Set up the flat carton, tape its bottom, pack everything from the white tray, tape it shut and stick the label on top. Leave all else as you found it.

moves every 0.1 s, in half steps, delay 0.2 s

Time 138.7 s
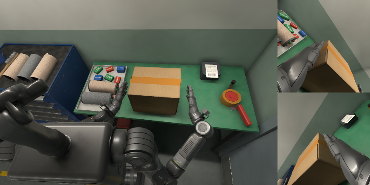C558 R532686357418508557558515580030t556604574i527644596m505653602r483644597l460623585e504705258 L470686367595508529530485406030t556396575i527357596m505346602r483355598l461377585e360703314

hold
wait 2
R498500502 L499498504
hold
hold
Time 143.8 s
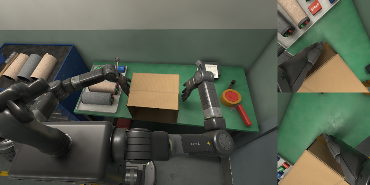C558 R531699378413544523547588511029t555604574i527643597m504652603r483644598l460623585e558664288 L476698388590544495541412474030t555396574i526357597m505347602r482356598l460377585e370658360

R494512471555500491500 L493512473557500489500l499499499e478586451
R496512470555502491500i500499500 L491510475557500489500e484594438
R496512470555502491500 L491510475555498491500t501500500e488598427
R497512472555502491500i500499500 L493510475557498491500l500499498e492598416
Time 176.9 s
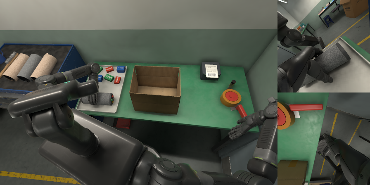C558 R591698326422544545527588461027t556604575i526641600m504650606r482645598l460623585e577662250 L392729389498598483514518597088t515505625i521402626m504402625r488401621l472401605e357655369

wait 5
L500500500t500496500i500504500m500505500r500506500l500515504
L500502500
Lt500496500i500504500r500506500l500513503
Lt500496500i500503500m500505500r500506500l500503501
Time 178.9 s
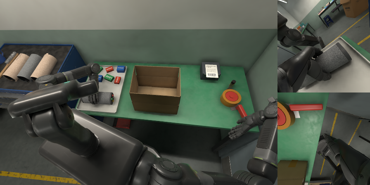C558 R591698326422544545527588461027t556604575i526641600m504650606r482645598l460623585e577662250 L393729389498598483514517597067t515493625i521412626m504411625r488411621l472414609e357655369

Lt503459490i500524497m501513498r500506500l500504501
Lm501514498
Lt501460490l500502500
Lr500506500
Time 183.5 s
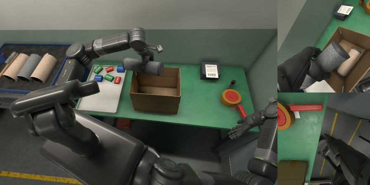C558 R592698326422544545527588461027t556604575i526641600m504650606r482645598l460623585e577662249 L494662391482594470458466416063t516490624i522413625m504413626r488413622l472417609e412625388

L546498497511464492500e553496488
L530496496507476495500e533490490
L512494498e519494494
Le510500498
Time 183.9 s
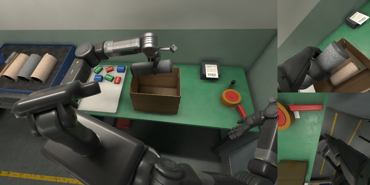C558 R592699326422544545527588461027t556604575i526641600m504650606r482645598l460623585e577662249 L506663391495597475482474405063t516490624i522413625m504413626r488413622l472417609e424624386

hold
hold
L498492498502500502500t500460490l501501501
hold
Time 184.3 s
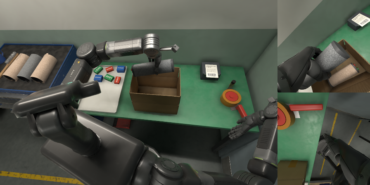C558 R592699326422544545527588461027t556604575i526641600m504650606r482645598l460623585e577663249 L507664391497597475484475404063t516490624i522413625m504413626r488413622l472417609e426624385

Ll501503500
L498502498l501502500
L502516498
L506542497l500503500
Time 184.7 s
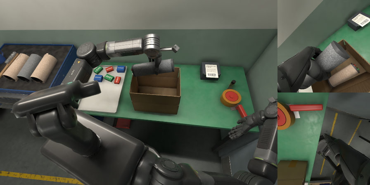C558 R592699326422544545527588461027t556604575i526641600m504650606r482645598l460623585e577662249 L507664391496597476484476404063t516491624i522413625m504413626r488413622l473417609e426624385

L506572497
L502598498
L500610498e500556498
L498612498l500501501e499554496
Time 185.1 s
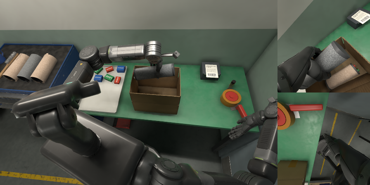C558 R592699326422544545527588461027t556604575i526641600m504650606r482645598l460623585e577662249 L508675390496597476484476404063t516491624i522413625m504413626r488413622l473417609e427629385

L496612499e501554494
L496612501l501502501e502560489
L498612502e506558487
L498602502e510550486
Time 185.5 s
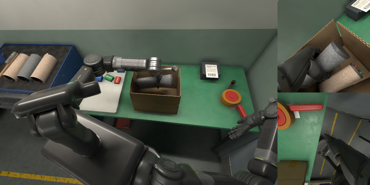C558 R592699326422544545527588461027t556604575i526641600m504650606r482645598l460623585e577663249 L508698390496597476484476404063t516490624i522413625m504413626r488413622l473417609e426640385

L498588500t500460491l500501500e508544486
L496566501e508532488
L496548501
L498530500
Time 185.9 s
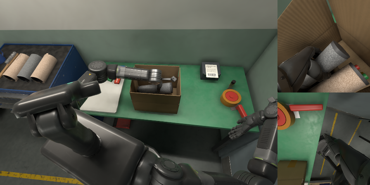C558 R592699326422544545527588461027t556604575i526641600m504650606r482645598l460623585e577663249 L509719390496597476484476404063t516491624i522413625m504413626r488413622l473417609e427651382

L496524501
L496514501498500500500
hold
hold
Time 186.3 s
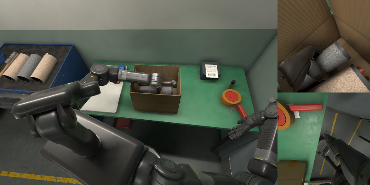C558 R592699326422544545527588461027t556604575i526641600m504650606r482645598l460623585e577662249 L509726390496597477484476404063t516491624i521413625m504413626r488414621l473416609e428655380

hold
L498494500500500500500
hold
Lt498459490l500502500
hold
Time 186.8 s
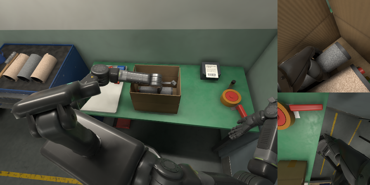C558 R592699326422544545527588461027t556604575i526641600m504650606r482645598l460623585e577663249 L509726390495597477485477404063t516491624i521413625m504413625r488414621l473416609e429656380

L498494498500500500500
Ll500503501
hold
hold
L496498499t498471495i500517499m500509498r500504500l500502500
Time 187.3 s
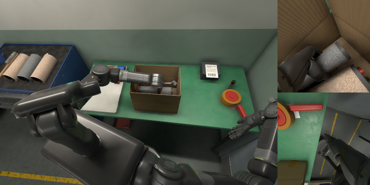C558 R592699326422544545527588461027t556604575i526641600m504650606r482645598l460623585e577662249 L509726390494597477486477404063t516491624i521413625m504413625r488414621l473416609e430656380

L496498501499500496500t499491500i500505500m500503500r500501500l500501500
L496500501497500494500t500501500i500499500m500499500r500499500l500499500
Lt500501500i500499500m500499500r500499500
Lt500501500i500498500m500498500r500498500
Lt499502500i500498500m500497500r500497500l500498500
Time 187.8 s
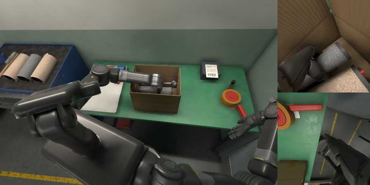C558 R592699326422544545527588461027t556604575i526641600m504650606r482645598l460623585e577662249 L509726390495597477485477404065t516492624i521412625m504413626r488413621l473415609e429656380

Lt499507500i500494500m500493500r500494500l500496500
Lt499511499i500493500m500489499r500494500l500494499
Lt498510499i500496500m500489499r500497500
Li500501500m501489498r500500501l500496498
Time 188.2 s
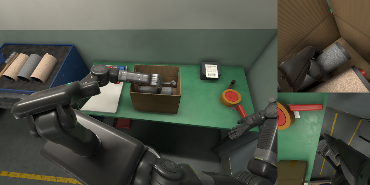C558 R592699326422544545527588461027t556604575i526641600m504650606r482645598l460623585e577663250 L509726390496597477485477404069t517494625i521409625m504411626r488409621l473412609e429656380

Li500504500m501490498r500501500
Lt497509499m501490497
L494490503t497510499m500489497l499497499
L494466503t497511499i500504501
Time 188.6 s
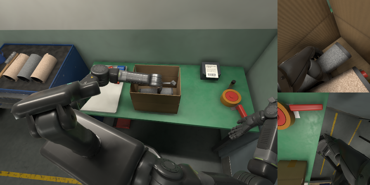C558 R592699326422544545527588461027t556604575i526641600m504650606r482645598l460623585e577663250 L509726390496597477485476404075t516495625i521405625m504407626r488407622l473409608e428656380

L497432505m500489496
L498388502t497512498i499506501m500490497
L498360502e494430520
L496350503500502500500t500501499i500500499e497420519
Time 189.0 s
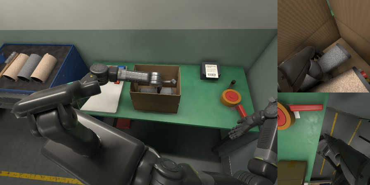C558 R592699326422544545527588461027t556604575i526641600m504650606r482645598l460623585e577663249 L508722390496597476486475404078t514498625i521406626m504404625r488407621l473407608e428654381

L496350503t502494500i500498499m500498499e501420514
L496350503t502492501m500499500e504422509
L488352502m500501500e499424506
L458370506505500503500m500502501e477432508
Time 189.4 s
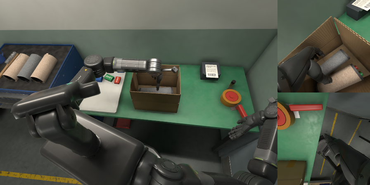C558 R592699326422544545527588461027t556604575i526641600m504650606r482645598l460623585e577663249 L508694390497597476485476404086t514504623i521409625m504397623r488407621l473406608e426640385

L423392511507500507500m500506501e449442512
L390422523510500510500m500508501e419450513
L376448532511500514500m500508501e404446510
L368480545511498516500m500506501e400460507
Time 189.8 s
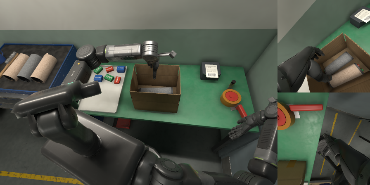C558 R592699326422544545527588461027t556604575i526641600m504650606r482645598l460623585e577663249 L501669392495598479485479403080t515499624i521408625m504399624r488407621l473406608e421627387

L369508551510496519500e405486502
L379532558508494519500e414510498
L385548561506492519500e420518495
L390568562503494516500
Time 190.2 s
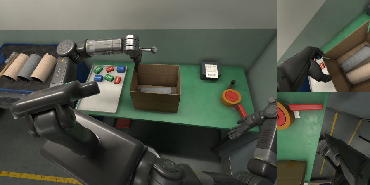C558 R591699326422544545527588461027t556604575i526641600m504650606r482645598l460623585e577663250 L476664400485598486488484402076t515499624i521408625m504407625r488407621l473406608e401620388

L394576561503494514500
L395584557502496510500
L396582552503498507500
L391582547505502503500
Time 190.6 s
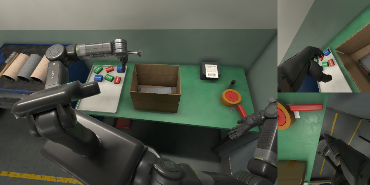C558 R592699326422544545527588461027t556604575i526641600m504650606r482645598l460623585e577663249 L454676413475596488494486401076t515499624i521408625m504408625r488407621l473406608e385625387

L388582544506504501500
L385578538506508497500
L382578535507510495500
L382576533509510494500
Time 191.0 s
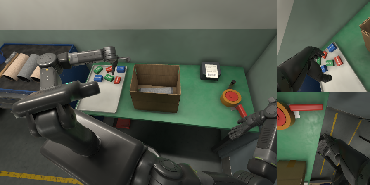C558 R592699326422544545527588461027t556604575i526641600m504650606r482645598l460623585e577663249 L433692423472595490494488401076t515499624i521408625m504408625r488407621l473406608e369632381

L384576532511510494500
L388576532511508496500
L398570530511508496500e458504463
L425554522508506499500
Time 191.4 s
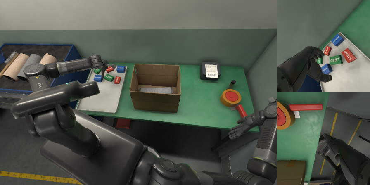C558 R591698326422544545527588461027t556604575i526641600m504650606r482645598l460623585e577663250 L410708430475597497487494401076t515499624i521408625m504408625r488407621l473406608e353637371

L452532515506504499500
L479516506
hold
hold
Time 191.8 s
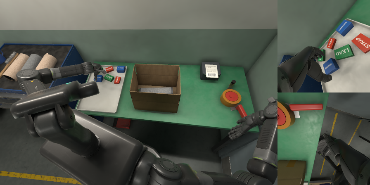C558 R591698326422544545527588461027t556604575i526641600m504650606r482645598l460623585e577663249 L395720435476597503483499401076t515499624i521408625m504408625r488407621l473406608e346637365

hold
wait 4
L502508500t500496500i500505500m500503500r500504500l500503501
L500520498t500495500i500507500m500505500r500505500l500505502
L500532498t500495500m500505500r500505500l500505501
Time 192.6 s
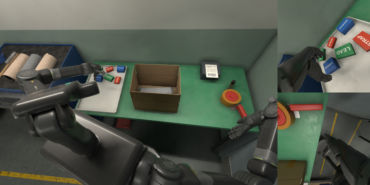C558 R591698326422544545527588461027t556604575i526641600m504650606r482645598l460623585e577663249 L394720436476597504483500401076t515499624i521408625m504408625r488407621l473406608e346638365

L500536500t500495500i500506500m500505500r500505500l499504500
L500536500t500495500i500506500m500505500r500505500l500503500
L498532500t500495500i500506500m500505500r500505500l500504500
L500522498t500495500i500505500m500505500r500505500l500505500
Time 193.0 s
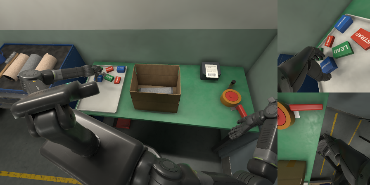C558 R591698326422544545527588461027t556604575i526641600m504650606r482645598l460623585e577663249 L394726435476597504483500401064t515493624i521415625m504413625r488413621l473413609e348640366

L500514498t500495500i500505500m500505500r500505500
Lt500496500i500505500m500505500r500505500l500504500
L500502500t500496500i500504500m500505500r500505500l500505500
L500498500t500496500i500504500m500505500r500505500
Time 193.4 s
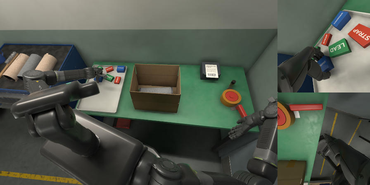C558 R591698326422544545527588461027t556604575i526641600m504650606r482645598l460623585e577663249 L394731435476597504483500401052t515487624i521422625m504419625r488419621l473419609e349642367

Lt500501500i500499500m500505500r500505500l500504500
Lt500501500m500505500r500505500l500505500
Lt500496500i500501500m500500499r500505500
Lt500489499i500504500m500500499r500503500
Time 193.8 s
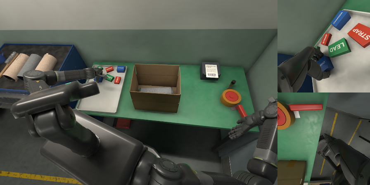C558 R591698326422544545527588461027t556604575i526641600m504650606r482645598l460623585e577663249 L394732435476597504483500401046t515486624i521425625m504425626r488425621l473424609e349642367

Lt500484498i500507499m500500499r499500500
Lt500487498m500503499r500502499
Li500507499m500505499l500502500
hold
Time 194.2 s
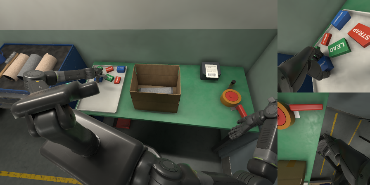C558 R591698326422544545527588461027t556604575i526641600m504650606r482645598l460623585e577663249 L394731435476597504483500401044t516484624i521425625m504425625r487426622l473428609e349642367

hold
Lm500503500
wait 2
L500492500
L500480500
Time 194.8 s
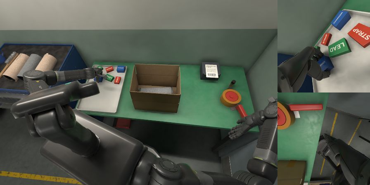C558 R591698326422544545527588461027t556604575i526641600m504650606r482645598l460623585e577663249 L394731435476597504483500401043t516484624i521426625m504426625r487427621l473429609e349642367

L504444499
L513412495500500498500
L546396487497498496500
L579396477495496495500e513474516
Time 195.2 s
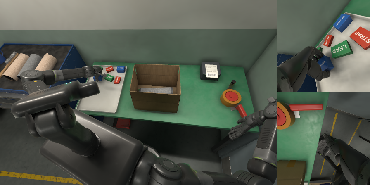C558 R591698326422544545527588461027t556604575i526641600m504650606r482645598l460623585e577663249 L394725436476597504483500401043t516484624i521426625m504426625r487427621l473429609e348640366

L604404470493496495500
L610408469493496493500
L612410467493496493500
L609408465495496493500
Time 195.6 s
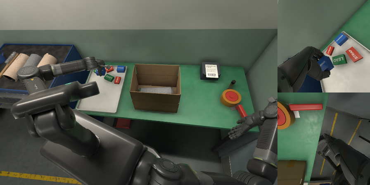C558 R591698326422544545527588461027t556604575i526641600m504650606r482645598l460623585e577663249 L410705431480598501485498401043t516484624i521426625m504426625r487427621l473429609e349635368

L607408463495496493500
L607408463494498491500e567472542
L609412461497500493500e573468541
L610414459497500493500e581468540
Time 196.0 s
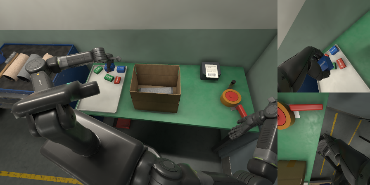C558 R592698326422544545527588461027t556604575i526641600m504650606r482645598l460623585e577663249 L432687424485599496488495401043t516484624i521426625m504426625r487427621l473429609e359632376

L614422456497500494500e591470538
L620428455497500494500e606468535
L624440454499502496500e615470529
L627452451499502496500t498488499m500504499e618470520
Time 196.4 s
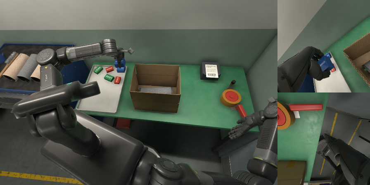C558 R592699326422544545527588461027t556604575i526641600m504650606r482645598l460623585e577663250 L455671416489599494488493401043t516484624i521426625m504426625r487427621l473429609e375626384

L629468449
L630478447
L632494446502502498500
L632500446504502497500e635492482
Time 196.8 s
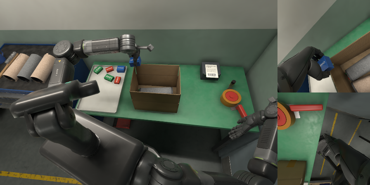C558 R592698326422544545527588461027t556604575i526641600m504650606r482645598l460623585e577662250 L481663406491599494487493401043t515485625i521427625m504426625r487427621l473429609e399620388

L632506444505502495500e631498471
L630510443507502495500e627504462
L627518441507502495500e625510452
L616538447507502495500e614516446
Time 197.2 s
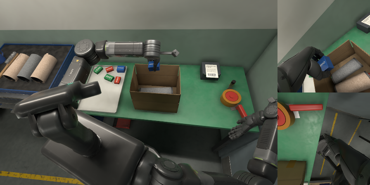C558 R592699326422544545527588461027t556604575i526641600m504650606r482645598l460623585e577663249 L508664395492600496485495401043t515485625i521427625m504426625r487427621l473429609e426619385

Re498498502 L576578463506500497500t500487498r501502500l499500500e576540461
L533614483e539562480
L504646497e513590493
L496638503502500498500e503598493
